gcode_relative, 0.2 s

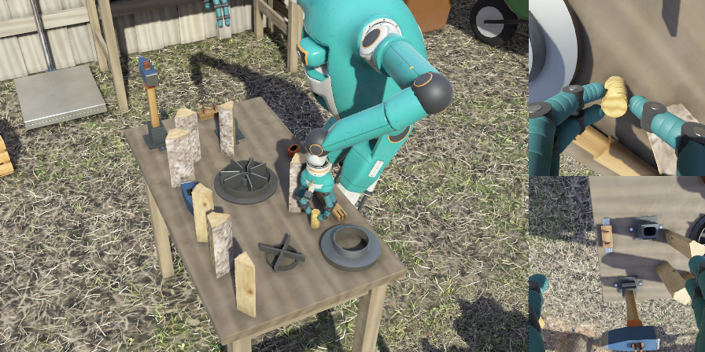R 386 -209 1112, 0 1 -100, 0 100 1, 126, tips 0 -75 146, 12 74 147, -12 74 147. L 340 407 775, 0 0 -100, 66 -75 0, 22, tips 0 20 145, 12 -19 147, -12 -19 147. Base. Camera 944 1445 1879, -31 -71 -63, -91 40 -1

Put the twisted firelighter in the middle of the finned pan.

T2 G91 G1 X0.0 Y0.0 Z0.0 A0.0 B0.0 C0.0 S12.8
T2 M100 (thumb) 0.0 -1.3 0.0
T2 M100 (index) 0.0 1.2 0.0
T2 M100 (middle) 0.0 1.2 -0.1
